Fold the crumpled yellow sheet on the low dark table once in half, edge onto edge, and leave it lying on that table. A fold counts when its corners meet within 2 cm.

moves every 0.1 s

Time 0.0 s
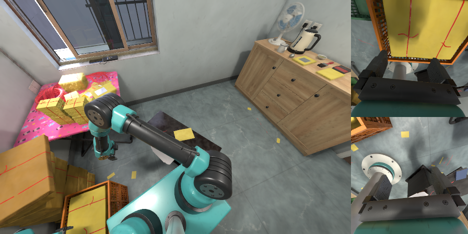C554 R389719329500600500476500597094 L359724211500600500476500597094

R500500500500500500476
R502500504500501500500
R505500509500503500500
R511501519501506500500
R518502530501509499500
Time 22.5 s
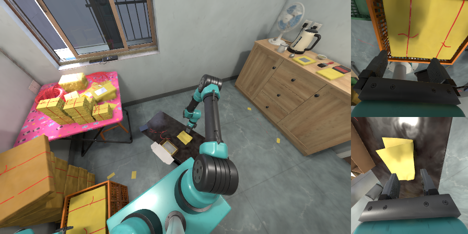C554 R536748395479593471556536575050 L359724211500600500476500597094

R497486497504500497500
R498494498
hold
R500500500500500500500
hold
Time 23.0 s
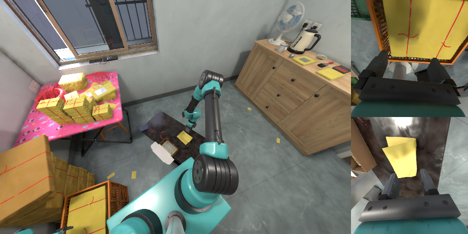C554 R536744394481595475557531576050 L359724211500600500476500597094

R501500500501500499503
R502502497502501498500
R501504494502501498504
R501503495502501498500
R500502496502501499500
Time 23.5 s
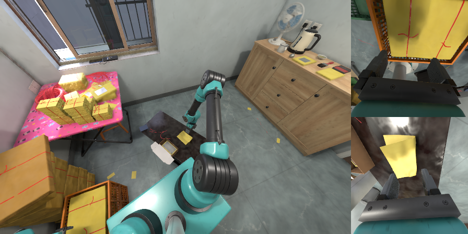C554 R536746392484596478559527576054 L359724211500600500476500597094

R499502496502501499500
R499502497502501499500
R500501495502501499504
R500502494502502499500
R500503494503502498505
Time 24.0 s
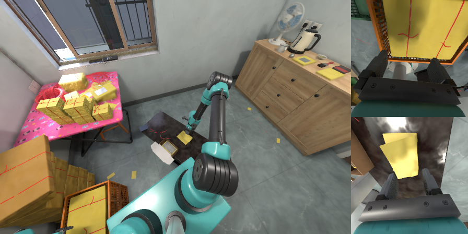C554 R536747390486597481561523575062 L359724211500600500476500597094

R500504492504502498500
R501505490504502497500
R501506489504503496507
R501508486506504495500
R501509482508504494500
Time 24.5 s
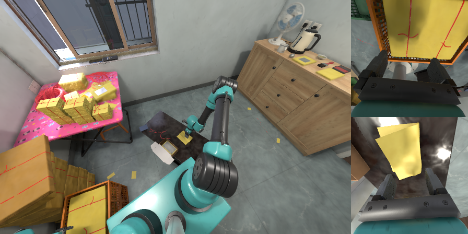C554 R536750383494599491567511574070 L359724211500600500476500597094

R501508486507504495500
R500505491505503497500
R500502495
R500501499500500500503
hold
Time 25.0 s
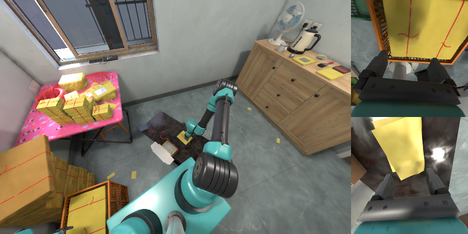C554 R536752380498600497570504572073 L359724211500600500476500597094

hold
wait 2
R501501501500500500490
R503502502501500500477
R504503503501500499500
R505503504500500499473
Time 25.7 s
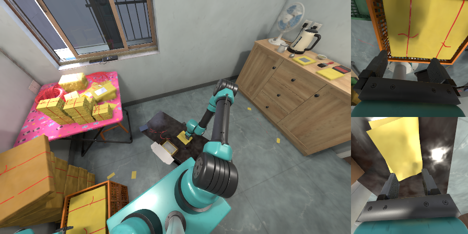C554 R538753381498600498569503572050 L359724211500600500476500597094

R505503504
R505504503501500500477
R505504503501500499500
R505504504501500499473
R505504504
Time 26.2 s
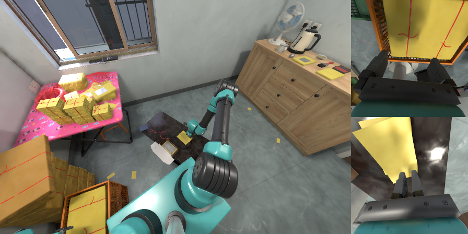C554 R540755383499600499569501572013 L359724211500600500476500597094

R505505504
R504508503501500499500
R503512502
R502515501
R501515501
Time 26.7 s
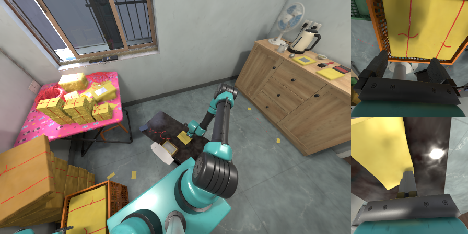C554 R542761384500600500570500572000 L359724211500600500476500597094

R500515500
R500514500
R500512500
R500509500
R500505500
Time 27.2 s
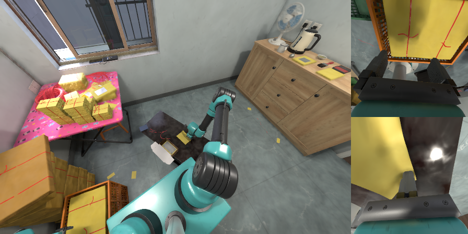C554 R542767384500600500570500572000 L359724211500600500476500597094

hold
R500498500
R500493500
R499487500
R499483501
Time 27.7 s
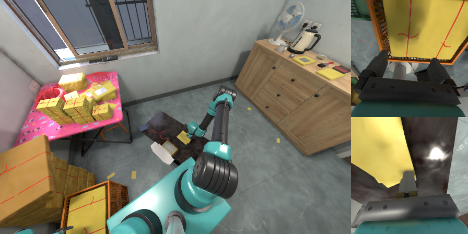C554 R542763384500600500569500572000 L359724211500600500476500597094

R497479505
R492477509
R482482517
R474489524
R474496525
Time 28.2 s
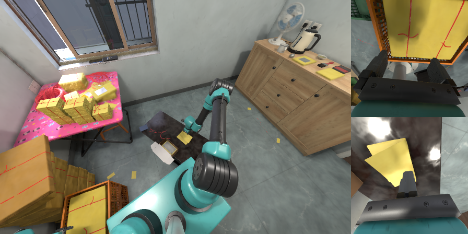C554 R533754393500600500570500572000 L359724211500600500476500597094

R478499522
R484500514
R490500509
R496500504
hold
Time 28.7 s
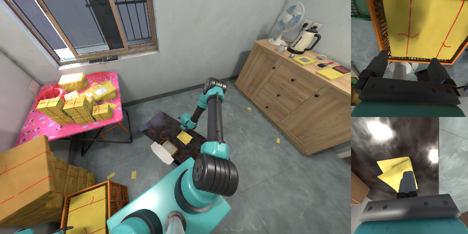C554 R527754398500600500570500572000 L359724211500600500476500597094

hold
R497502503500499500500
R494506506500497500500
R493513507500496500500
R494518506500497500500
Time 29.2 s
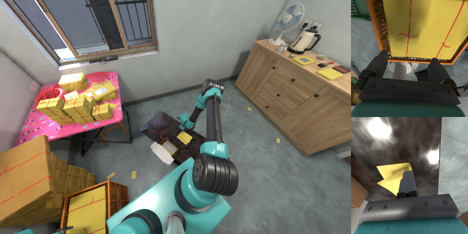C554 R525757400500600500567500574000 L359724211500600500476500597094

R497517503
R499514501
R500513500
R500512500
R500511500
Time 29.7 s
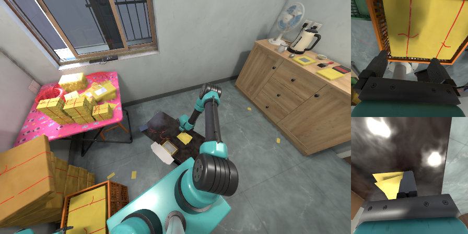C554 R524765401500600500566500575000 L359724211500600500476500597094

R500510500
R500506500
hold
R500498500
R500492500
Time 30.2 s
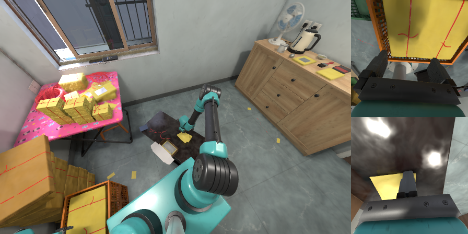C554 R524766401500600500566500575000 L359724211500600500476500597094

R500486500
R501483499500500500511
R501485497
R501489495500500500520
R501491494
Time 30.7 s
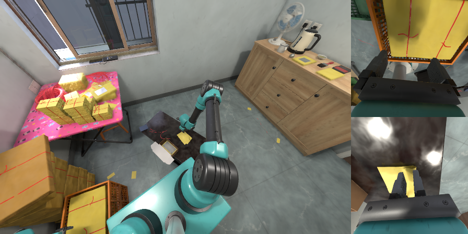C554 R525759400500600500566500575021 L359724211500600500476500597094

R501493494500500500513
R501493494
R502493494500500500512
R502493494
R501493494500499500512
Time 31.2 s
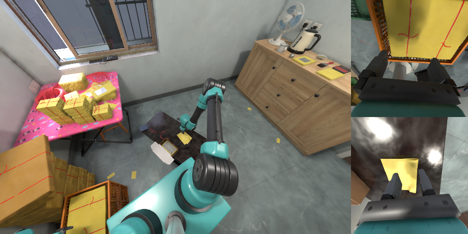C554 R525755396500600500566500575046 L359724211500600500476500597094

R501493494
R501493494500500500509
R501494495
R501495496
R500497497
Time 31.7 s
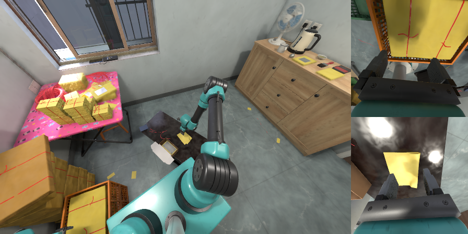C554 R526752394500600500566500575060 L359724211500600500476500597094

hold
hold
hold
R503501497500500500503
R507502492500500500508
R514503484
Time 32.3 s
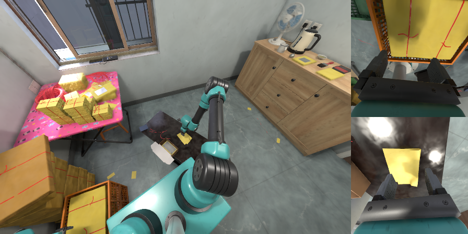C554 R528752391500600501566499576068 L359724211500600500476500597094

R519504478500500500506
R521505476
R521505477
R516504482
R510503489
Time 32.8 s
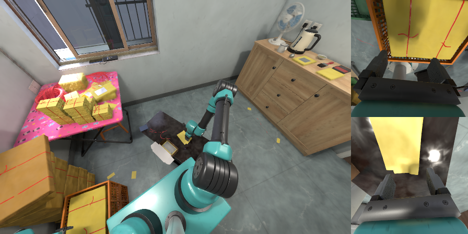C554 R538754380500600501566499575074 L359724211500600500476500597094

R504501495
R501500498499500500503
hold
hold
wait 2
R497502498500502500494
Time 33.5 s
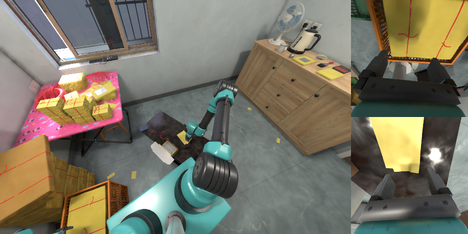C554 R539754379500600500566500575077 L359724211500600500476500597094

R493504496501504500483
R489505493501505499500
R487506492501507499483
R486507492501507499500
R486508491501507499493
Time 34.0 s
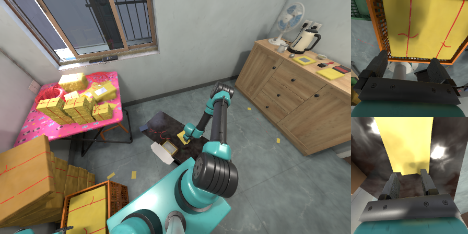C554 R533758376501600501573498568050 L359724211500600500476500597094

R489512493501506499500
R492517495501505499500
R495517497
R498515498
R500511500
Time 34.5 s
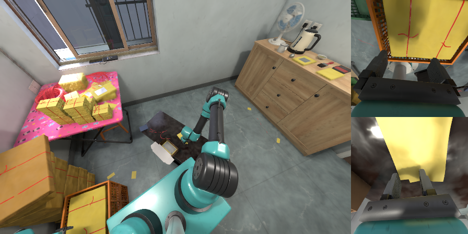C554 R529765373503600503578496563044 L359724211500600500476500597094

R500508500
R500504500
hold
hold
hold
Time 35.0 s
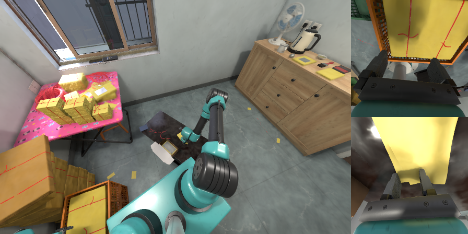C554 R529767373502600502578497563044 L359724211500600500476500597094

hold
hold
hold
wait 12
R500502500500500499497
R500502500500500499506
